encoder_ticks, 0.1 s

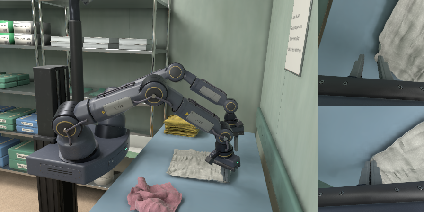R joints -18 73 -8 54 -1 46 137, 649 12 864, 14 23 -96, -85 53 0, 2. L joints 3 62 -10 53 -8 55 -72, 668 268 893, 13 -6 -99, -92 -39 -10, 28. Torso joints 563. Base. Camera 628 -1029 1409, -25 94 -24, 96 27 3
1848,2876,1959,2668,2035,2577,3605,2,2083,2752,1938,2657,1953,2676,1234,28,563,0,0,2048

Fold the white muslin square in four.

1848,2876,1959,2668,2035,2577,3605,2,2069,2746,1910,2664,1960,2673,1318,28,563,0,0,2048
